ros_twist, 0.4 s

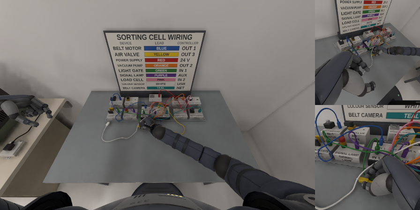R 500 110 816, 5 62 -79, 100 -7 1, 0, tips 15 39 124, 15 62 126, 6 44 67, -10 40 59, -21 40 53. L 341 410 1157, -41 -64 -65, -91 35 23, 16, tips 15 -25 124, 15 -68 125, 7 -43 74, -10 -40 66, -22 -39 59. Base. Head 0 50. Camera 127 0 1496, 64 0 -77, 0 -100 0

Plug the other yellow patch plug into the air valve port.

right_twist: {linear: {x: -0.022, y: -0.041, z: 0.028}, angular: {x: 0.00, y: -0.01, z: 0.00}}
right_gripper: {position: 0.000}
right_thumb: {thumb_x: 0.000, thumb_y: 0.000, thumb_z: 0.000}
right_index: {index_x: 0.000, index_y: 0.000, index_z: 0.000}
right_middle: {middle_x: 0.000, middle_y: 0.001, middle_z: -0.006}
right_ring: {ring_x: 0.000, ring_y: 0.002, ring_z: -0.003}
right_little: {little_x: -0.001, little_y: 0.001, little_z: -0.003}
left_twist: {linear: {x: 0.000, y: 0.000, z: 0.000}, angular: {x: 0.00, y: 0.00, z: 0.00}}
left_gripper: {position: 0.016}
left_thumb: {thumb_x: 0.000, thumb_y: 0.000, thumb_z: 0.000}
left_index: {index_x: 0.000, index_y: 0.000, index_z: 0.000}
left_middle: {middle_x: 0.000, middle_y: 0.000, middle_z: 0.000}
left_ring: {ring_x: 0.000, ring_y: 0.000, ring_z: 0.000}
left_little: {little_x: 0.000, little_y: 0.000, little_z: 0.000}
cmd_vel: {linear: {x: 0.000, y: 0.000}, angular: {z: 0.000}}
head: {pan: 0.00, tilt: 0.00}
